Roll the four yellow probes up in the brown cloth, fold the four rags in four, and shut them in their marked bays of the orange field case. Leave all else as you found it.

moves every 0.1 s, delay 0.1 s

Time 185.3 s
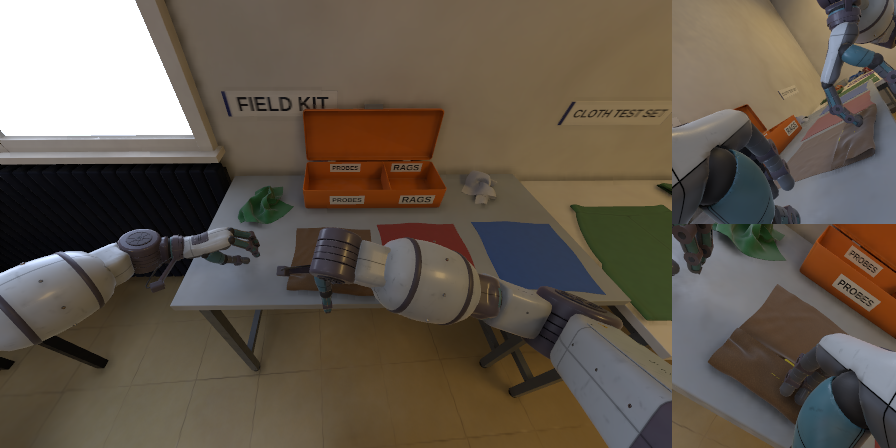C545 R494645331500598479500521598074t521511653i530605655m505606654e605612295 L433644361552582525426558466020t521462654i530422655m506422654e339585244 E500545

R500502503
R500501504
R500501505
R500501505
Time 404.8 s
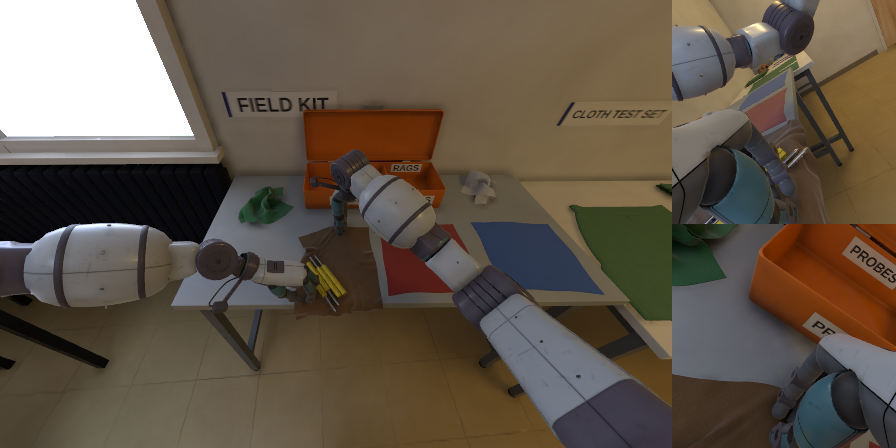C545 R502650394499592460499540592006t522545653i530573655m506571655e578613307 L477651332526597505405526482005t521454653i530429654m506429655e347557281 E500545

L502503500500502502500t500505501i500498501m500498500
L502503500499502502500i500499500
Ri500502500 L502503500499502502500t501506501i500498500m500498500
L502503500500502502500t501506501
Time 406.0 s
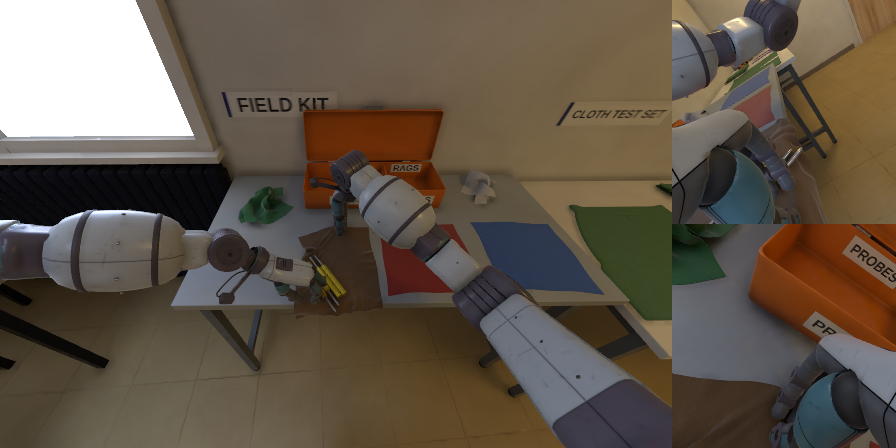C545 R502650394499592460499540592005t522545653i530571655m506571655e578613307 L479651332517598502402517489021t522463653i530422655m506421655e351554287 E500545

L503503500500499502500t500511501i500496500m500496500
L503503500500498502500t500511501i500497500
Ri499501500 L502503501500498502500t500510501i500497500m500497500
L502503501499498502500t500510501i500497500m500496500
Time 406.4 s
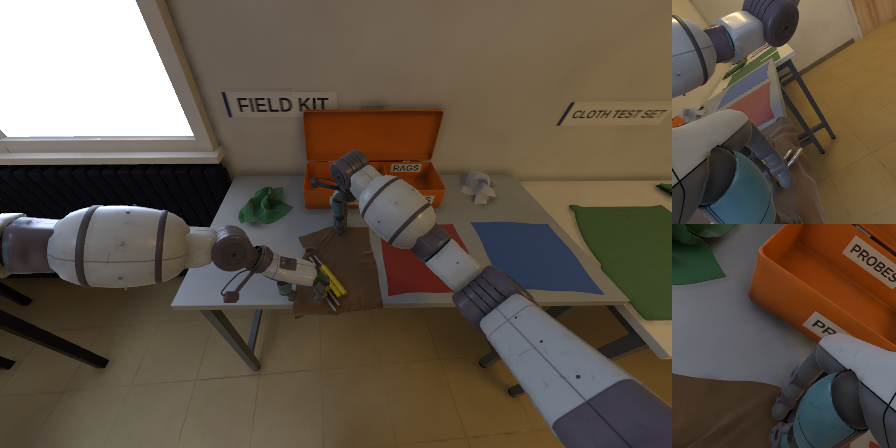C545 R502650394499592460499540592005t522545653i530571655m506571655e577613307 L480651332514599502402514487032t522470653i530417655m506418655e353552290 E500545

L502503501499497502500t500510501i500496500m500494500
L502503501500497501500m500494500
Ri501502501 L502502501500497501500t500509500i500497500m500494500
L502503501500497501500t500508500i500497500m500495500
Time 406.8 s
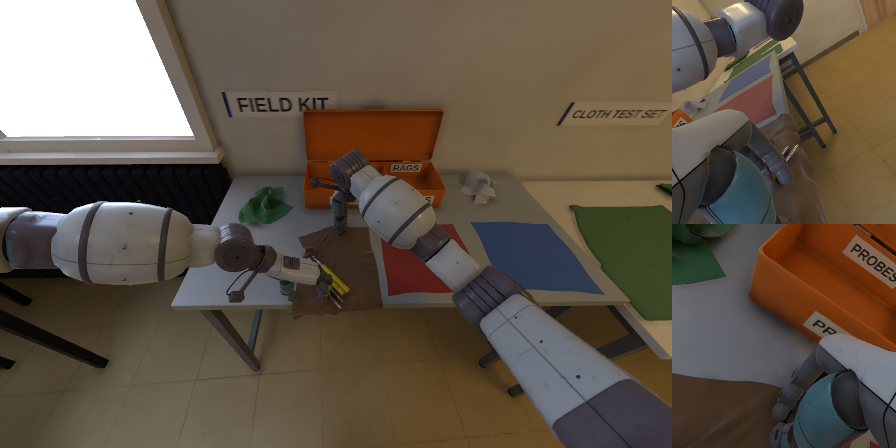C545 R502650394499592460499540592005t522545653i529570654m506571655e577613307 L481651333511599502402512484042t522475653i530413655m506412654e354551292 E500545

L502503501t500508500i500496500m500495500
L502502501500497500500m500496500
L501502501500497500500t500506500i500497500m500495500
L501503501500497500500
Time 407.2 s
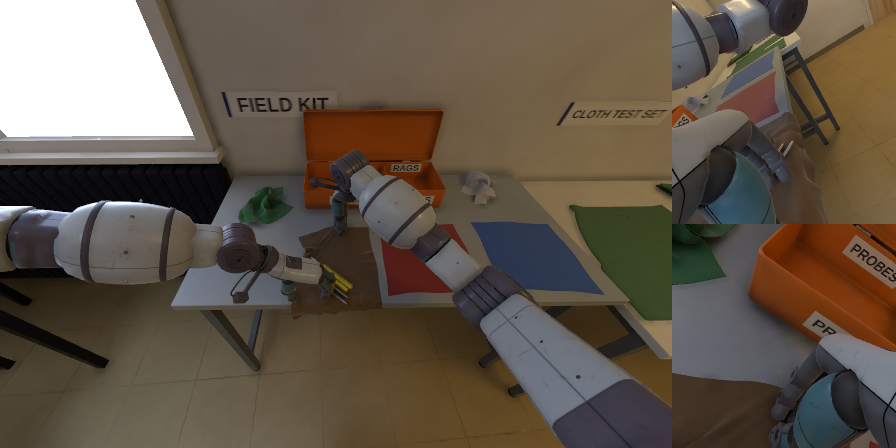C545 R502650394499592460499540592005t522545653i530570655m506571655e578613307 L482651333510599503403510480053t521480653i530409655m506406654e355551293 E500545

L502503501500497501500t500506500i500497500m499495500
L502502501499497501500t500505500
L502502501499497500500t501505500i500497500m500496500
L501502502500497500500m500498500
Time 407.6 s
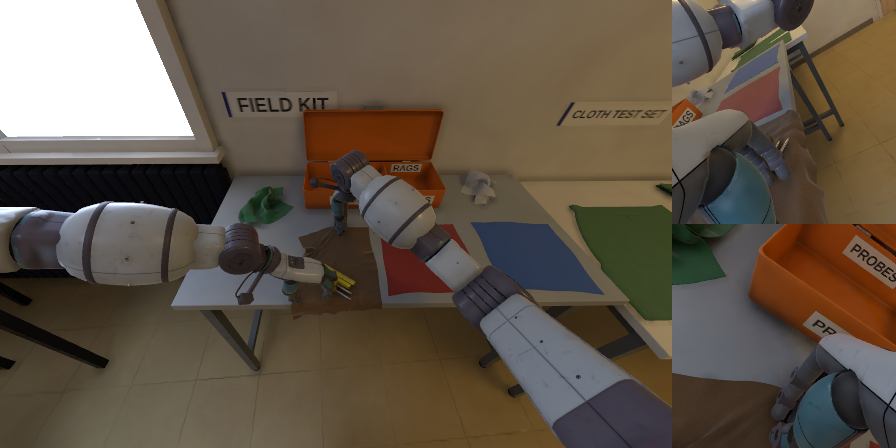C545 R502650394499592460499540592005t522545653i530570655m506571655e578613307 L483651333508600502403509477059t521483653i530406655m505401654e355551293 E500545

L501503501500497500500t501504500i500497500m500498500
L501503501500497500500t501503500
L501502501500497500500t501503501i500497500m500497501
L501502502500497500500m500498501
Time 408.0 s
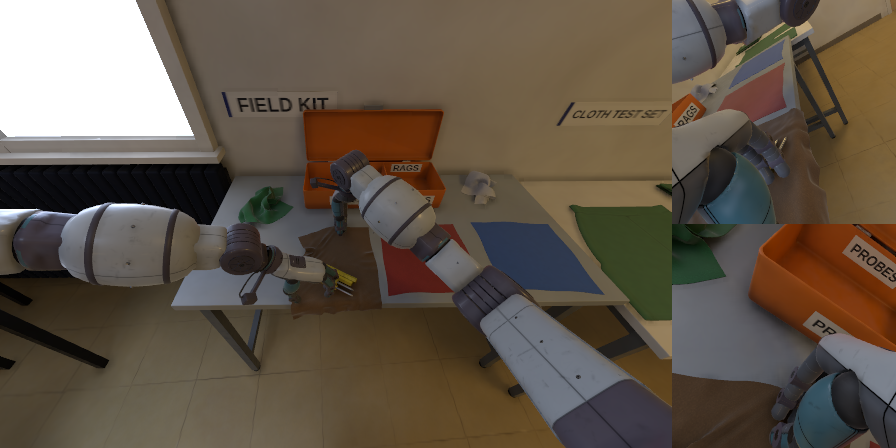C545 R502650394499592460499540592005t522545653i530570655m506571655e578613307 L483651334508600502404508473064t521486653i530403655m505399654e356553293 E500545

L501503502500497500500t502503500i500497500m500497500
L501503502500497500500
L501503501500497500500t501503500i499497500m500497500
Ri500503500 L502502501500497500500
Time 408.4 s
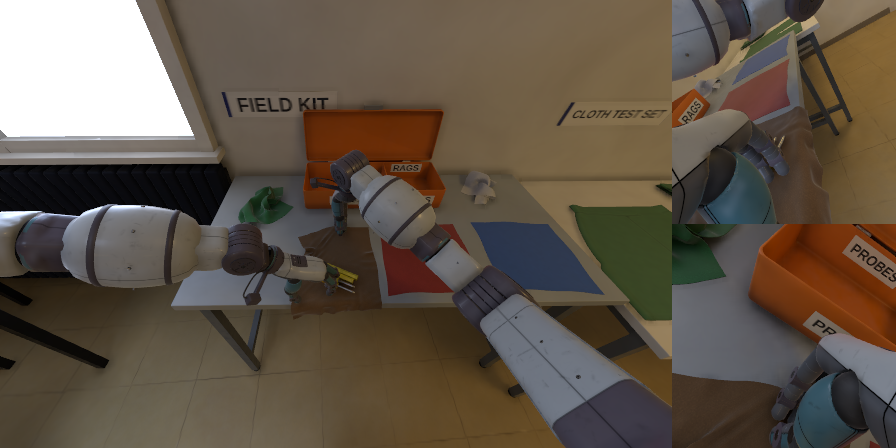C545 R502650394499592460499540592005t522545653i530570655m506571655e578613307 L484651335507600503405507469069t521488653i530400655m506397654e356554293 E500545

L501502501500497500500i500498500
Lt502500500
Lm501500500
L500502500t502499500
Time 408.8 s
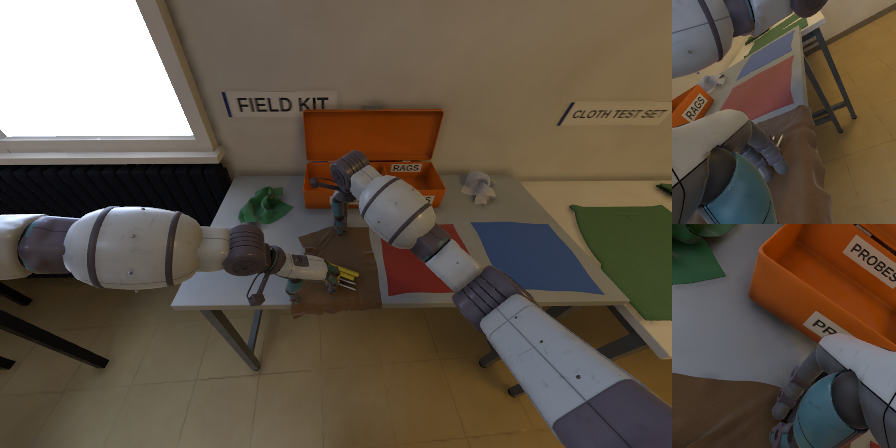C545 R502650394499592460499540592005t522545653i530571654m506571655e578613307 L484651335506600503406507466073t521490653i530397655m506395655e356556293 E500545

Lt501499500m500501500
Lt501498500
Ri500501501 Lm500501500
Lt501498501m500501500
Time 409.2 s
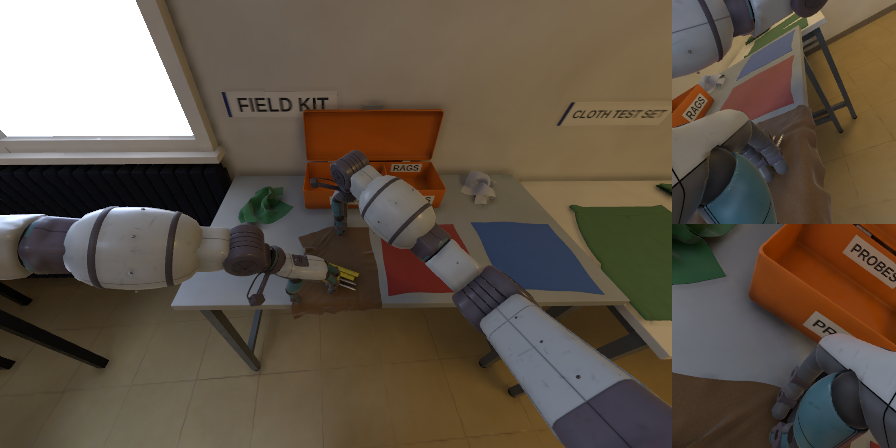C545 R502650394499592460499540592005t522545653i530571654m506571655e578613307 L484651335506600503406507466072t522489653i530397655m506396655e356556293 E500545

Lt501498501m500501500
hold
Lt501498500
hold
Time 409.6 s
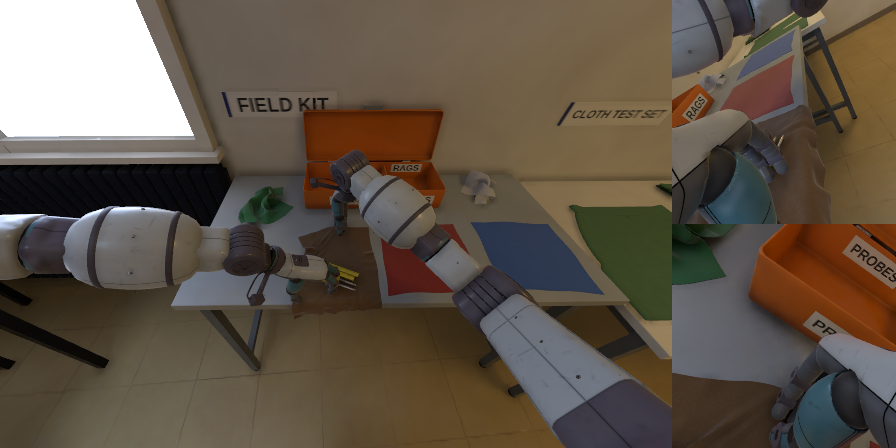C545 R502650394499592460499540592005t522545653i530571655m506571655e578613307 L484651335506600503406507466070t522488654i530397655m506397655e356556293 E500545

Lt500498500m499500500
L500500500500500500500i500501500m499501500
L500499500500499499500t500498500i500502500m500501500
L500497500t500494500i500505500m500502500
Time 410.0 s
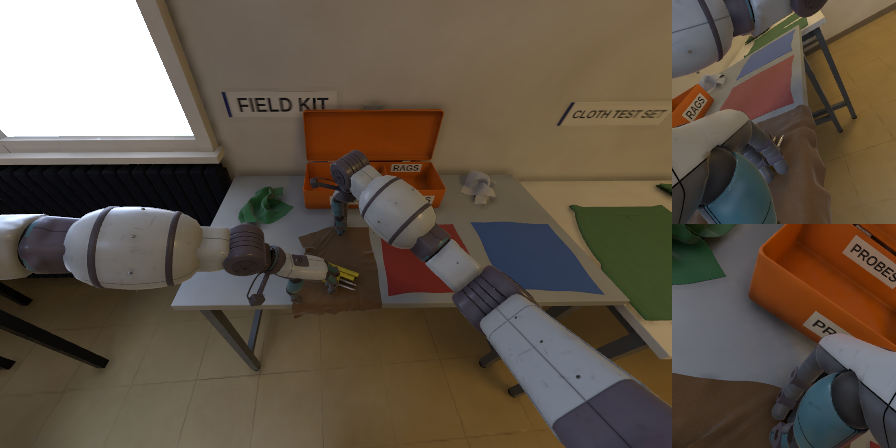C545 R502650394499592460499540592005t522545653i530571655m506571655e578613307 L484651335506600503406506466069t522487654i530397655m506397655e356556293 E500545

L499492499500498499500t500487498i500509499m500505499
L499487499500496499500t499501500i500501500m500501500
L498484501499495500500t499502500i500500501m500501500
L497483505499494501500t500501500i500501500m500501500
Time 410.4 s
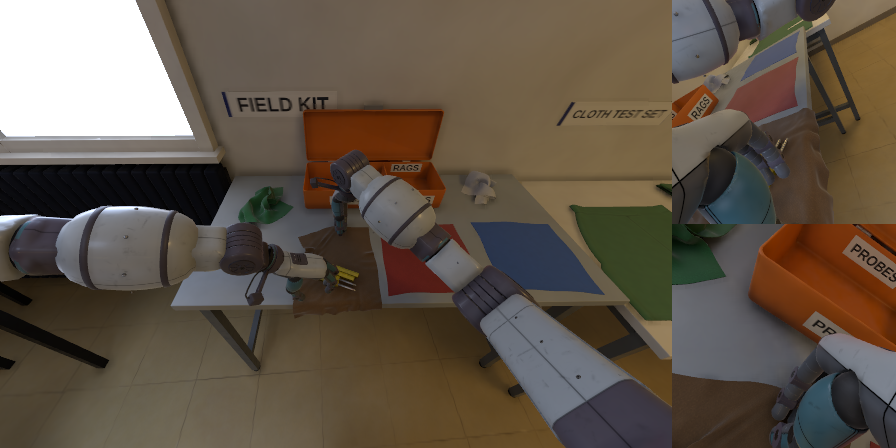C545 R502650394499592460499540592005t522545653i530570655m506571655e578613306 L484648335507600503407508463055t522478653i530404654m506401654e354555291 E500545

L497484510499493502500t501500500i500501500m501500500
L497489515498492502500t500494500i500504500m500502500
L496494519497492502500t500499500i500501500m500501500
L496498521497493503500t500496500i500504500m500504500
